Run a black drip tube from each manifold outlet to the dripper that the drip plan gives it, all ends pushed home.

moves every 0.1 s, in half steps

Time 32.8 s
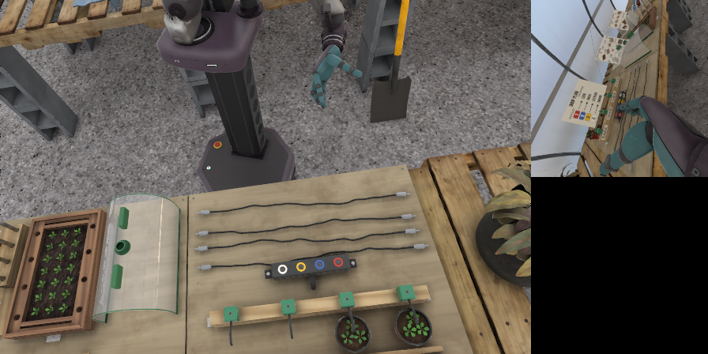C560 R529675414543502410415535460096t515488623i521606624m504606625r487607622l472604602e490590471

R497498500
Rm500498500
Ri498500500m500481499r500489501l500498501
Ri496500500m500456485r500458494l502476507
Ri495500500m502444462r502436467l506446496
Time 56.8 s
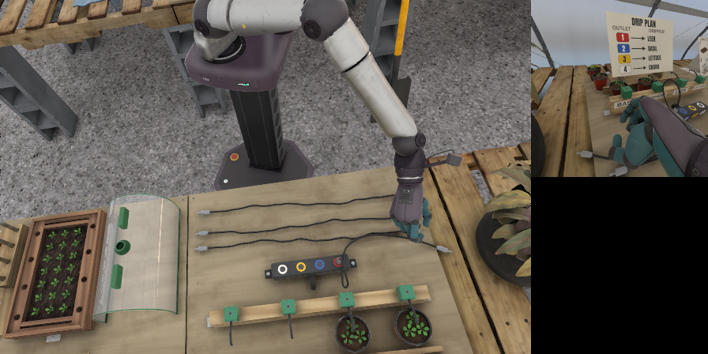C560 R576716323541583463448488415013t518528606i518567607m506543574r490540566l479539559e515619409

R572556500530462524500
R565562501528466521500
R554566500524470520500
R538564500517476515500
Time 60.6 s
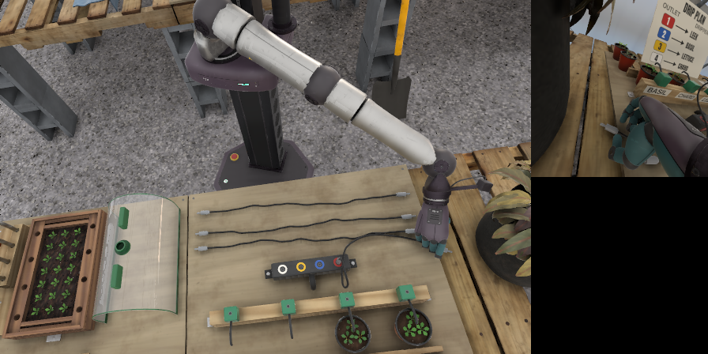C560 R589737321523595479464488408013t518528606i518567607m506543574r490540566l479539559e516666409

Re499492498
R493496503 B500501500
R490496503 B499502500
R484496503 B498504500
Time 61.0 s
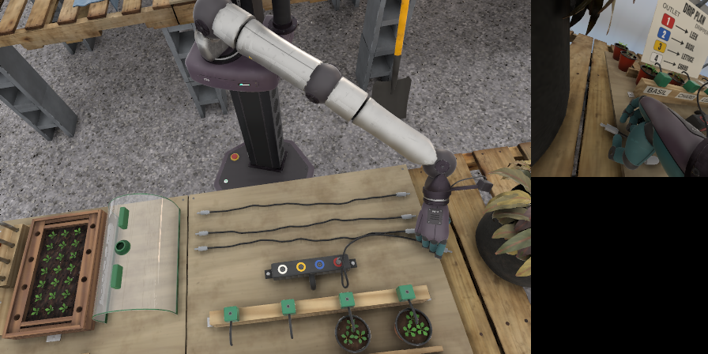C560 R589737321523595479464488408013t518528606i518567607m506543574r490540566l479539559e516664408

R480496504 B497507500
R474496503 B497509500
R470498501 B496511500
R463496499 B496512500
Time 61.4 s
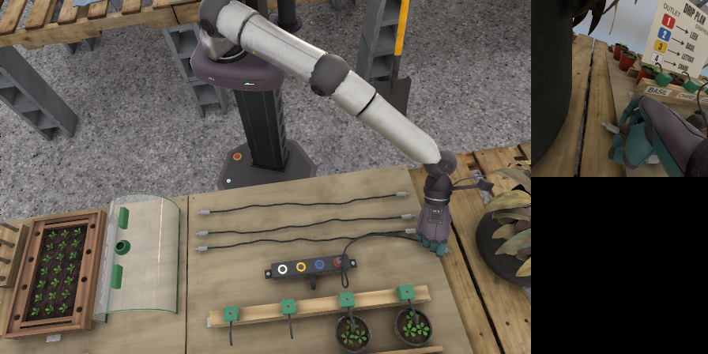C560 R590737321523595479464488408013t518528606i518567607m506543574r490540566l479539559e519654404

R462496500 B495513500
R459496500 B495513500
R456498500e494452489 B494514500
R455496498 B494515500
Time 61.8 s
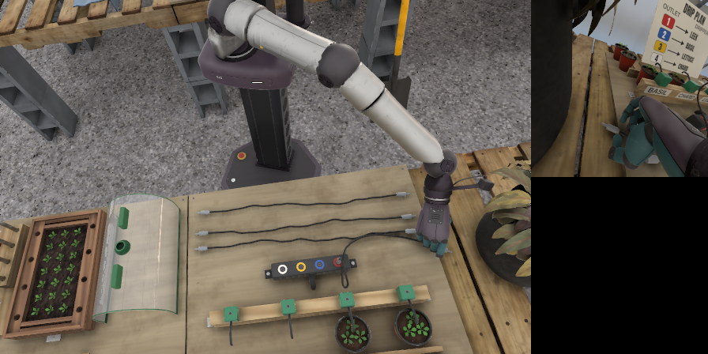C560 R590737322523595479464488408013t518528606i518567607m506543574r490540566l479539559e523645402

R455498498 B494516500
R455498498 B495516500
R455498498 B495515500
R456496500 B495514500
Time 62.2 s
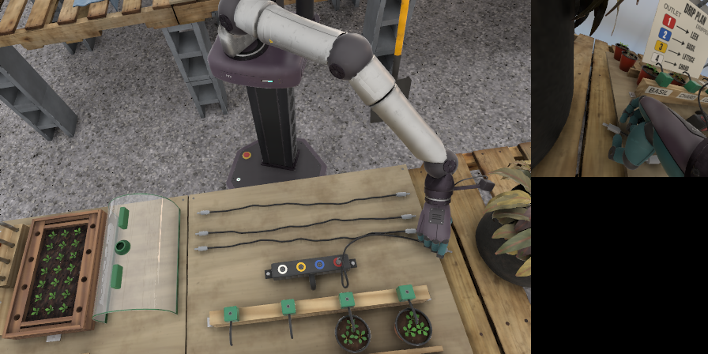C560 R590737321523595479464488408013t518528606i518567607m506543574r490540566l479539559e529638402

R458496498 B495513500
R462496500 B495512500
R466498499 B496510500
R470498501 B497509500
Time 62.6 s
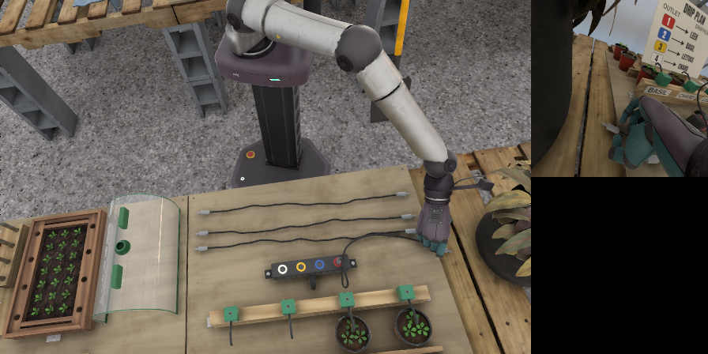C560 R590737322523595479464488408013t518528606i518567607m506543574r490540566l479539559e533633401

R474498500 B498507500
R480498501 B498505500
R487498503 B498503500
hold
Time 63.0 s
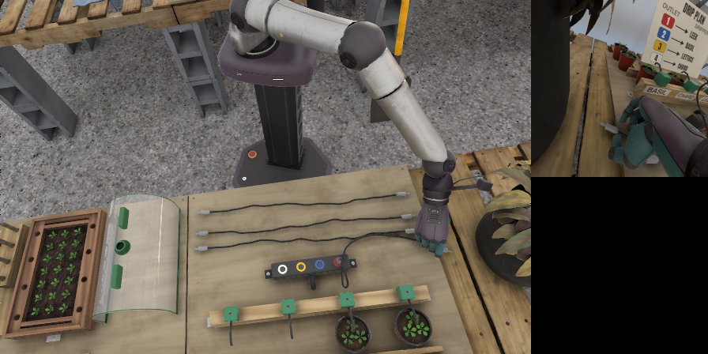C560 R589737322523595479464488408013t518528606i518567607m506543574r490540566l479539559e535631401

hold
R497498503
hold
hold
R498500501
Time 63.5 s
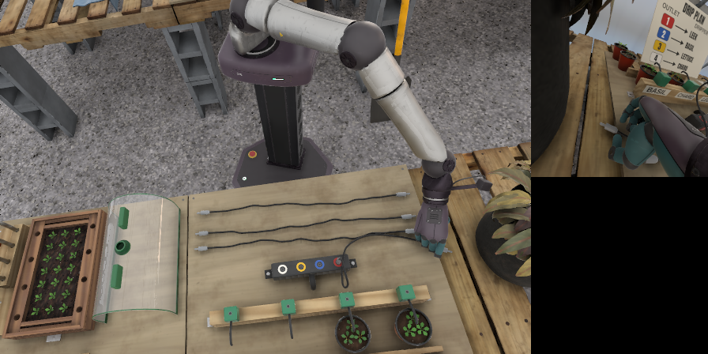C560 R589737322523595479464488408013t518528606i518567607m506543574r490540566l479539559e535631401

R500508497497502500500
R504520492496502501500t500505500i500495500
R505528491496502501500
R505528491496502501500
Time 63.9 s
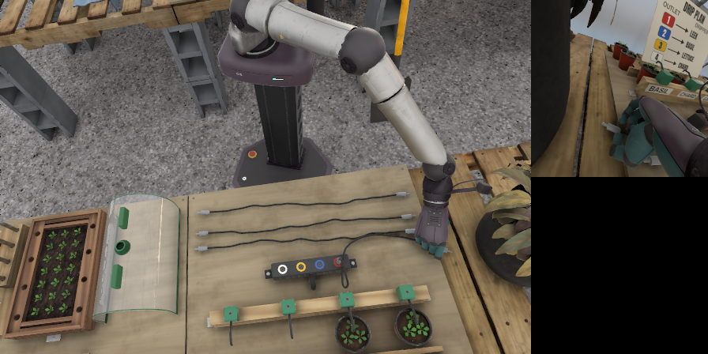C560 R590740320522595477463487408007t518532606i518563608m506543574r490540566l479539559e535635401

R503520495i501495500
Rt500501500i501495500
Rt500501500
Rt500503500i500496501
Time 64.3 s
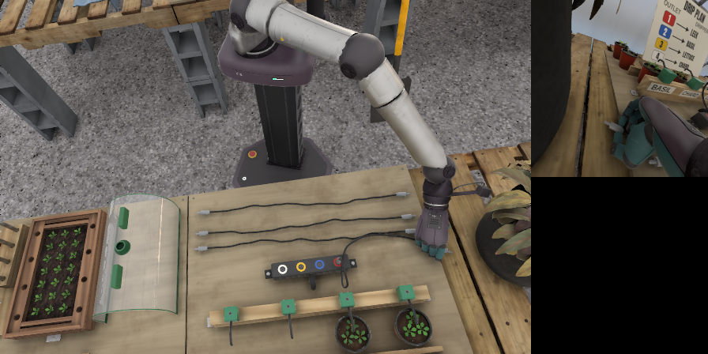C560 R590742319522595476462486408003t518533607i519558607m506543574r490540566l479539559e536639401

Rt500503500i500496501
Rt500499500i499500500
Rt500501498i500498498m500500499r500500499
Rt501504497i501496497m500500497r500500497l501501498
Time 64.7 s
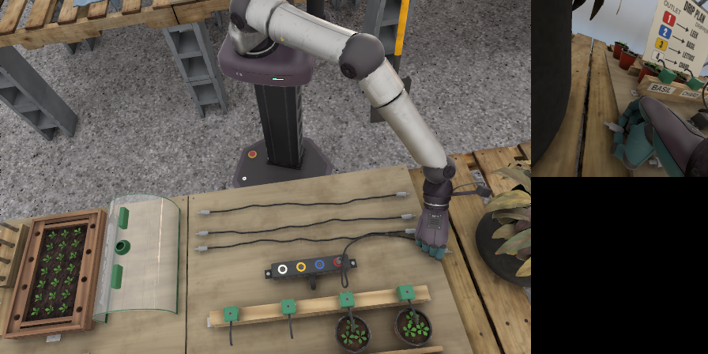C560 R590742319522595476462486408002t517533606i519557607m506543574r490540566l479539559e536639401

Rt501506497
Ri501496498m500500497r500500497l501500497
R498496504t501507497i501493497m500500497r500500497l500500498
R498478504t501513494i502488494m500500497l500500498
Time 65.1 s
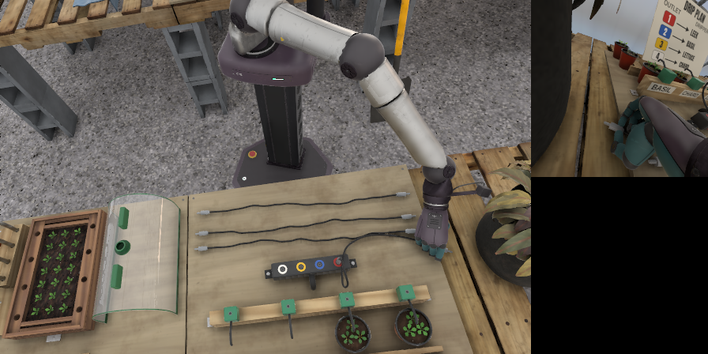C560 R590742320522595476462486408000t518535606i519557607m506543570r490540562l479539556e536639401

R498452504498498501500t502517491i503484491m500500497r500500497l500500498
R495420507494492505500t501513494i502488493m500500497l501501498
R490396513489486512500t501509496i501491495m500500497r500501497l501501498
R482378522484480518500t501507496i501492495m500500497r500501497l500501498e503388539
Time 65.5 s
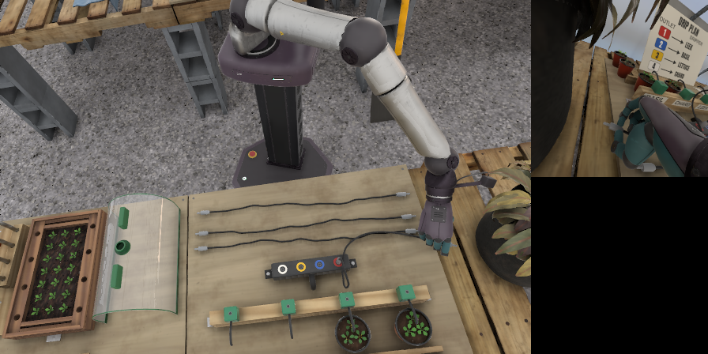C560 R590732320520595475466483408000t518536606i520556608m506543566r490540559l479540554e535630402

R476366530481476521500m500500497l500500498e502376553
R469360538478474523500m500501498r500501498l500501498
R463356540478474523500
R460358543476474525500t501510495i501490494m500502499r500501499l500501499
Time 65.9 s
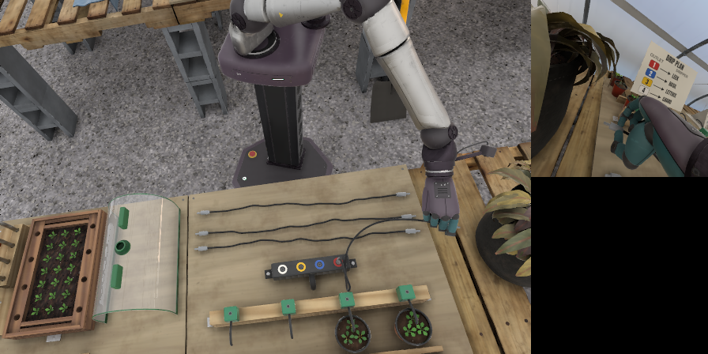C560 R585709325512593465483468407000t518535606i519556608m506544563r490542557l478541551e535609411

R457360545476472525500t501512494i502488493r500501499
R452362546476472525500t502513493i503487492
R450362546476472525500t501515492i503485491e458392575
R444364545476472525500t502517491i504484489
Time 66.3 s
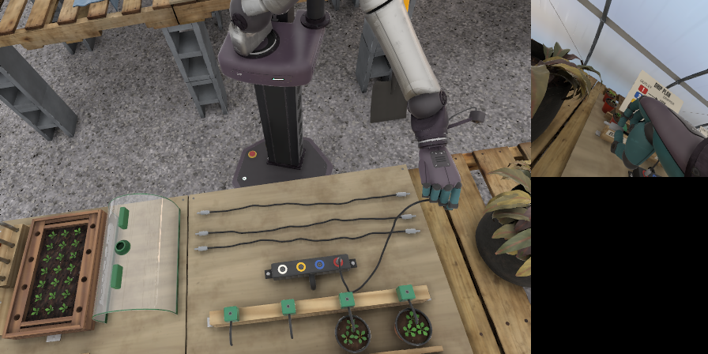C560 R578687332507589455502455411001t518535606i519556608m506545563r490542556l478542551e530591422

R438368545476472525500t502518490i504483488
R430372544476472525500
R423378545476474525500
R415382541476474525500
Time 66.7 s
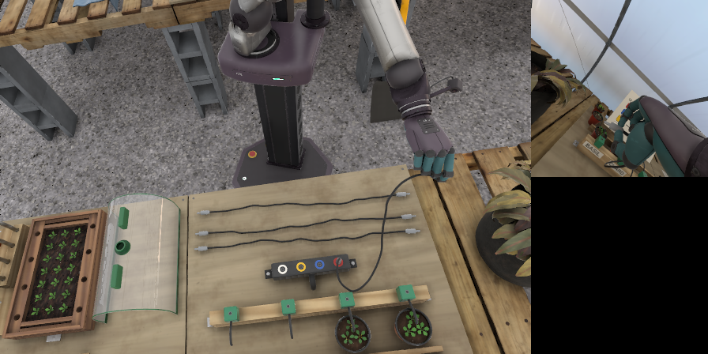C560 R569669337503584446520446418000t518535606i519556608m506545563r490542556l478542551e519576433

R408388539476472525500
R395398536477472526500
R383412530479472525500
R371426525478472523500
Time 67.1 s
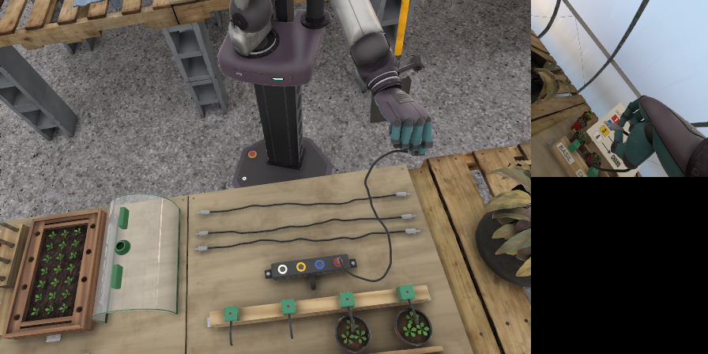C560 R551651343501576435541440431000t518535606i519556608m506545563r490542556l478542551e502564442

R362440517478472523500
R358454509476472525500
R355466502476472525500
R353478493476472525500t501513493i503486491r499501499
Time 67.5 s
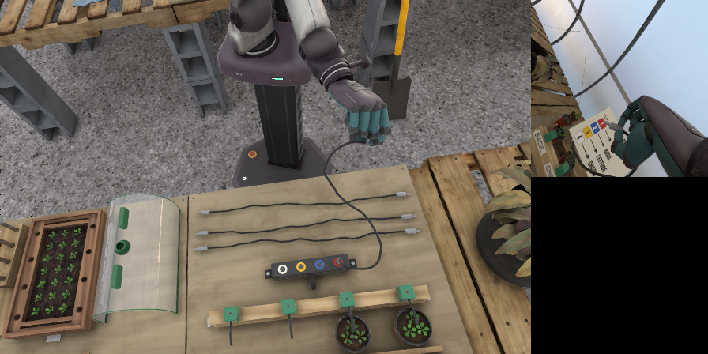C560 R529643343502567426558439447000t518535606i519556608m506545563r490542556l478542551e486559448

R352486486476472525500t501514493i503486490
R353494475477470526500t501516492i503484489r500501500
R356500465479470525500t502517490i504483487
R360504451479470525500
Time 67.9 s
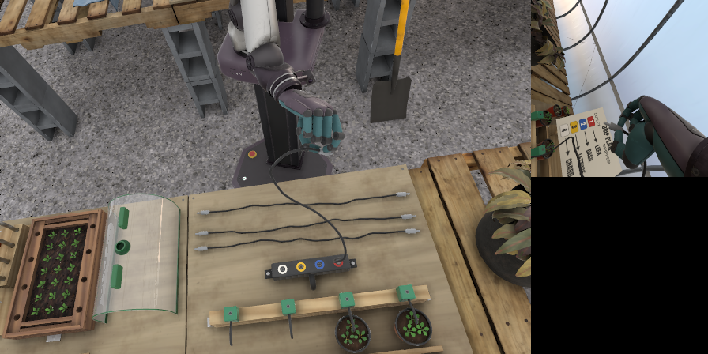C560 R506641338505557418573442464000t518535606i519556608m506545563r490543556l478542551e480558446

R366508439479470525500e509526400
R374512424479470525500
R386516410477470526500
R398524397477470526500t501513493i503486490
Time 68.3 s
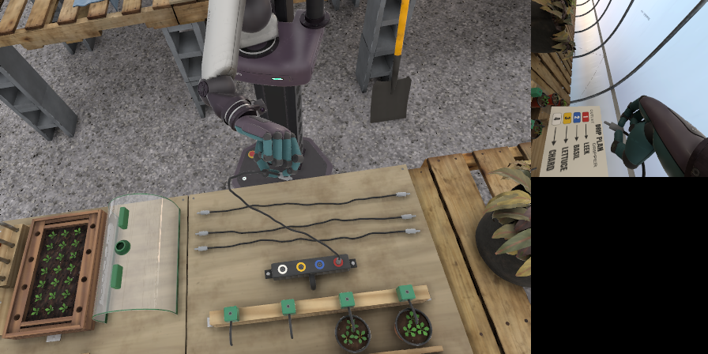C560 R488642325511548413585450483000t518535606i519556608m506545563r490543556l478542551e481563429

R415532386476472525500t501511495i503488492
R437546381478472523500t500507497i502491495m500500499r499500499
R461560379476472525500i502491494
R485576383476472525500
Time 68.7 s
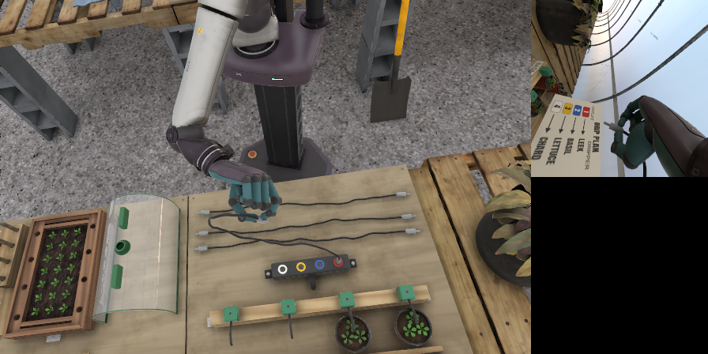C560 R478649306519540410592461503001t518535607i519556608m506545562r490543555l478542551e479576407

R506590390475472523500m500500501
R522602400475472523500t500509495i502490493e493630390
R532612412475472523500t501511494i503488492
R539620424475472523500t501513493i503487491
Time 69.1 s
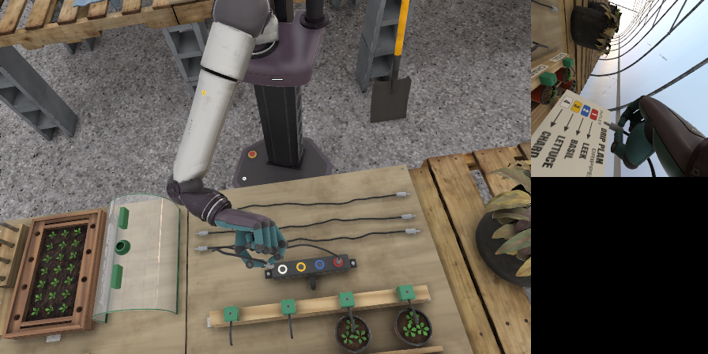C560 R482665290529531410594474521001t518535606i519556608m506545563r489543555l478542551e477595389

R538628436475472523500t501515492i503485489
R532634448476472525500t502516491i504484488
R524636460476474525500t502517490i504483487
R515630475478476520500
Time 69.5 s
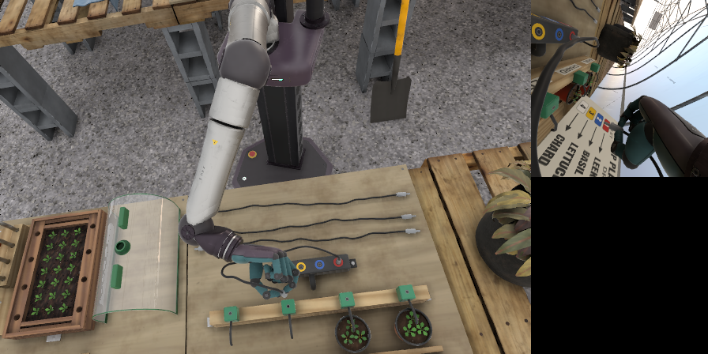C560 R487683282538525411593488536000t518535606i519556608m506545563r489543555l478542551e475616378

R510618487483480517500
R503594495487486513500
R502572499t501513493i503486490m500500499
R500544503495496504500t500508496i502490493l500501499
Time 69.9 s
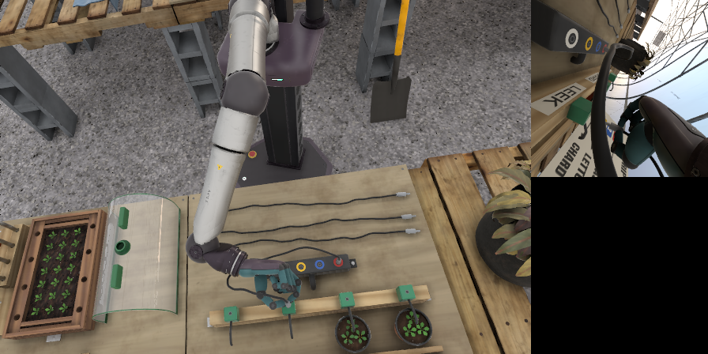C560 R488699280544521413589499545000t518535606i519556608m506545563r489543555l478542551e472632374

Rt500507497i502491494l500501500
hold
R498502501
hold
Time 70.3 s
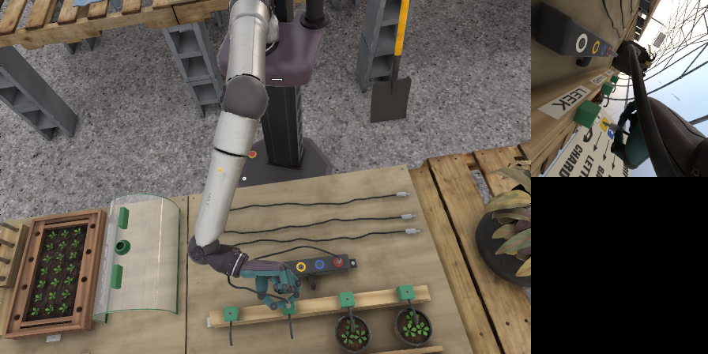C560 R488703280545521413589500546001t518535606i519556608m506545562r489543555l478542551e472635374

hold
hold
hold
hold
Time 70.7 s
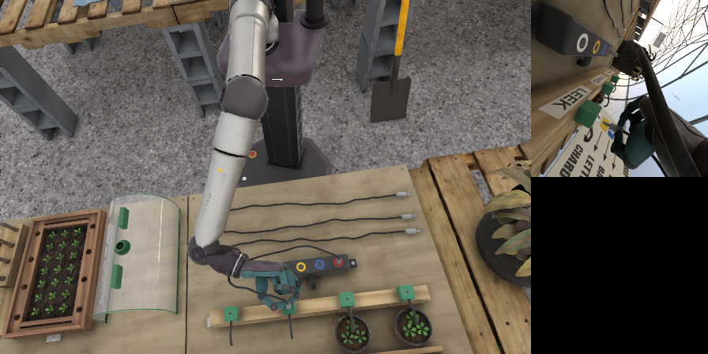C560 R488703279545521413589500546001t518535606i519556608m506545562r489543555l478542551e472635374

hold
hold
R500498503
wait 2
R500502503507500502500
R498508504513500503500
R498510504517498505500
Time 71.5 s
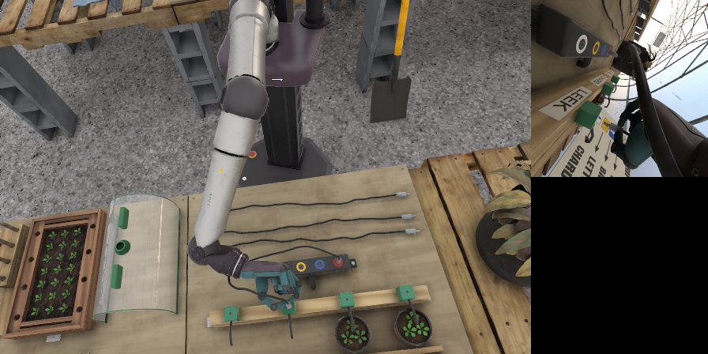C560 R489703280545523414589499546001t518535606i519556608m506545562r489543555l478542551e472635374

R498512504515498503500
R500514503
R500516503506500501500
R500516503
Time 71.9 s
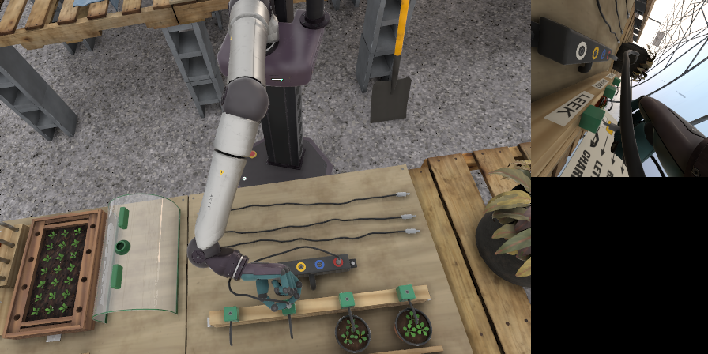C560 R489706280545530416589497546001t518535606i519556608m506545562r489543555l478542551e472637374

R498516504
hold
hold
Rt502509496i502490493m500500501r500500501l501499500
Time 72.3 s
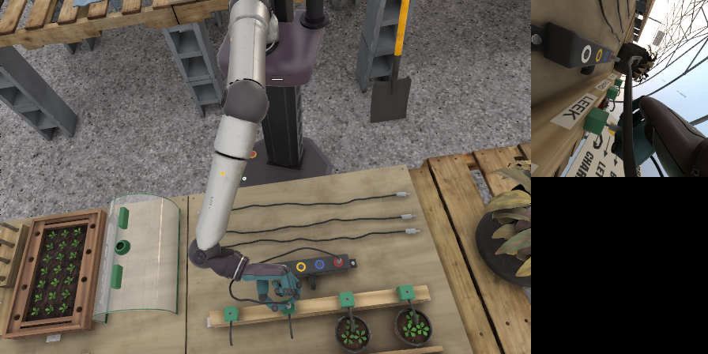C560 R489708280545530416589497546001t517535606i519556608m506545562r489543555l478542551e472638374

Rt502511495i502488492
Rt503513494i501486490
Rt503515493i499485489
Rt504516491i502484487
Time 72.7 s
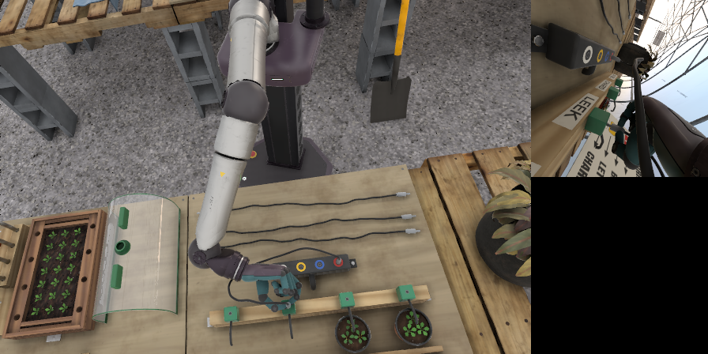C560 R488708280545530416589497546000t516535606i519556608m506545563r490543556l478541551e471638374

Rt504517491i504483487
hold
hold
hold
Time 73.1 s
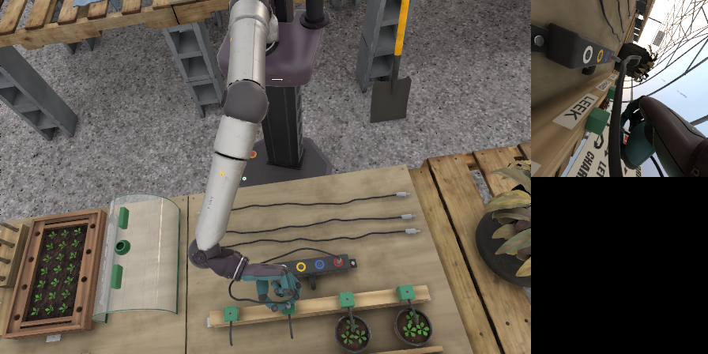C560 R488708280545530416589497546000t516535606i519556608m506545563r490543556l478541551e471638374

hold
hold
hold
hold
R497508500
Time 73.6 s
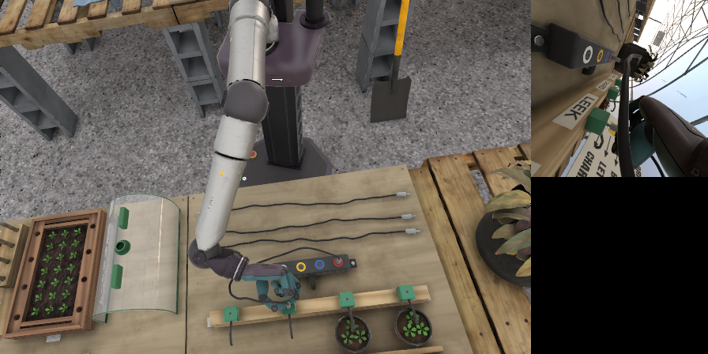C560 R488708280545530416589497546000t516535606i519556608m506545563r490543556l478541551e472638374

R494516499t505518490i504483486
R493524498
R496530498
R497532500
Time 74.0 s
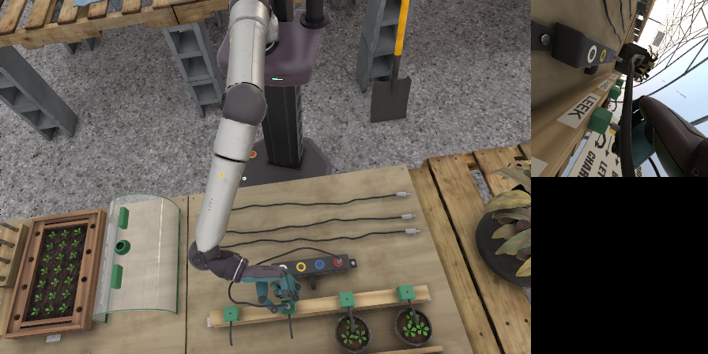C560 R488709279545529416589497546000t517535606i519556608m506545563r490543556l478541551e470641374

R497536503
R494534505t504518490i504483489
R492532509
R493530508
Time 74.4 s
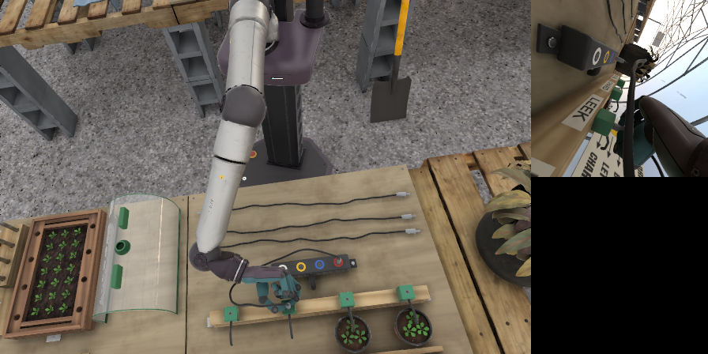C560 R488711279545529416588497547000t514537605i519556608m506545563r490543556l478541551e470643374

R495520504
R496520501
hold
hold
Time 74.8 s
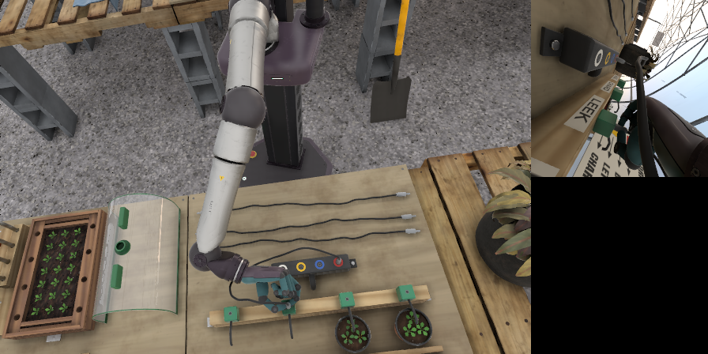C560 R488712279545529416588497547000t513537605i518557608m506545563r490543556l478541551e470643374

hold
hold
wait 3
R498510504
R501502504
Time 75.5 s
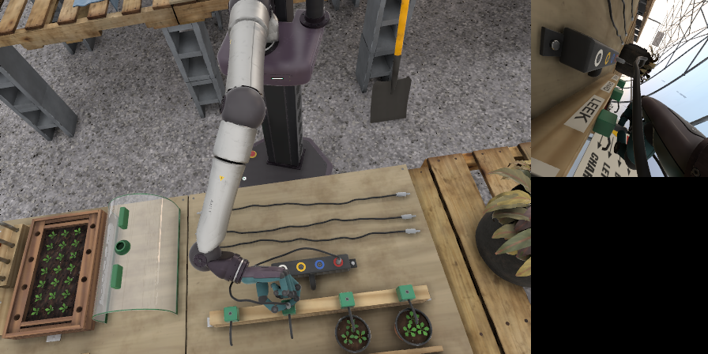C560 R488712279545529416588497546000t513537605i518557608m506545563r490543556l478541551e470643374

R502498506
R504494505t505513493i503486491
Rt501505498i501495498
Rt499499500i500501500
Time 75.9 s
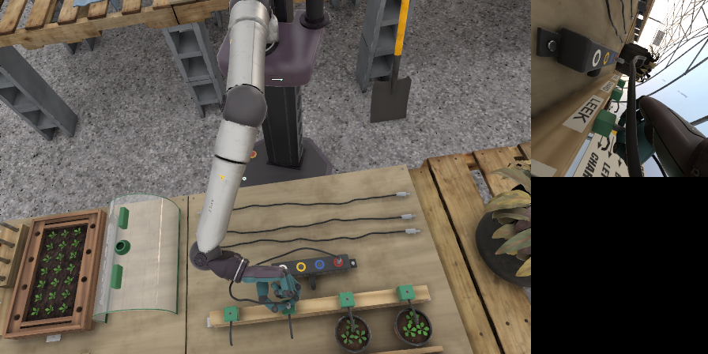C560 R488712280545530416589497546000t515536605i519556608m506545563r490543556l478541551e471641373

R501496504t499497501i500503500
Rt499495501i499505500
Rt502493500i499508499m500499505r500498503l500499504
Rt503493501i499505500m500498507r500499503l500499503
